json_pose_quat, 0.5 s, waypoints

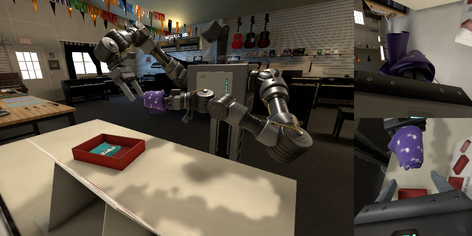R 553 -134 1138, -26 45 -85, 87 50 0, 90. L 526 -68 1120, 50 -87 0, 87 50 0, 4. Base. Camera 980 424 1254, -74 -60 -30, -62 78 -2
{"right": {"position": [0.553, -0.134, 1.138], "rotation": [0.232, -0.481, -0.834, -0.137], "gripper": 0.090}, "left": {"position": [0.526, -0.068, 1.120], "rotation": [0.613, 0.356, 0.611, -0.353], "gripper": 0.004}, "base": [0.000, 0.000, 0.000]}

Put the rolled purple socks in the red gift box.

{"right": {"position": [0.533, -0.096, 1.120], "rotation": [0.013, -0.501, -0.865, -0.007]}, "left": {"rotation": [0.613, 0.356, 0.611, -0.352], "gripper": 0.000}}
